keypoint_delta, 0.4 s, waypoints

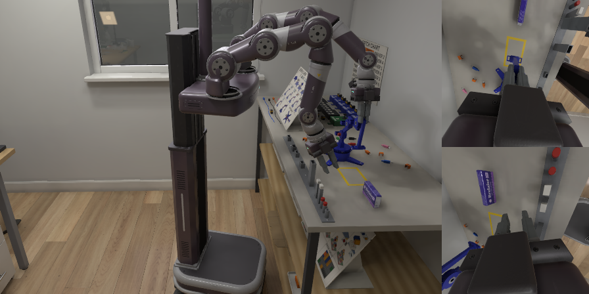R 398 606 1123, 44 89 -9, -88 41 -22, 29. L 548 474 1264, 1 98 -20, -100 0 -2, 9. Base. Camera 725, 0 42 91, 100 1 0

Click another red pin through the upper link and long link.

R509504383413542509402507523 L500500500509500500491500499 B500500500
